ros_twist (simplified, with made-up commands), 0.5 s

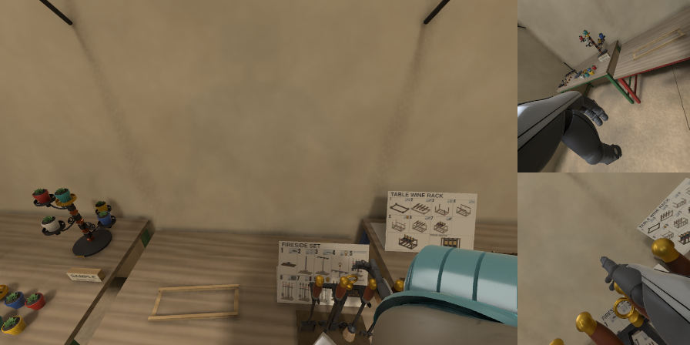R 180 -537 1063, 94 34 -1, 34 -94 0, 0, tips 63 98 79, 24 101 114, 5 97 118. L 95 420 983, 0 0 -100, -100 0 0, 49, tips 15 -15 124, 21 -79 126, 4 -79 125. Base. Head -41 33. Camera 80 -58 1705, 64 -55 -54, -65 -76 0

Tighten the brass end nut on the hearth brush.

right_twist: {linear: {x: 0.000, y: 0.000, z: -0.001}, angular: {x: 0.00, y: 0.00, z: 0.00}}
right_gripper: {position: 0.026}
right_thumb: {thumb_x: -0.005, thumb_y: 0.002, thumb_z: -0.001}
right_index: {index_x: 0.001, index_y: 0.025, index_z: -0.012}
right_middle: {middle_x: 0.000, middle_y: 0.069, middle_z: -0.032}
left_twist: {linear: {x: 0.000, y: 0.000, z: 0.000}, angular: {x: 0.00, y: 0.00, z: 0.00}}
left_gripper: {position: 0.049}
left_thumb: {thumb_x: 0.000, thumb_y: 0.000, thumb_z: 0.000}
left_index: {index_x: 0.000, index_y: 0.000, index_z: 0.000}
left_middle: {middle_x: 0.000, middle_y: 0.000, middle_z: 0.000}
cmd_vel: {linear: {x: 0.000, y: 0.000}, angular: {z: 0.000}}
head: {pan: 0.00, tilt: 0.00}
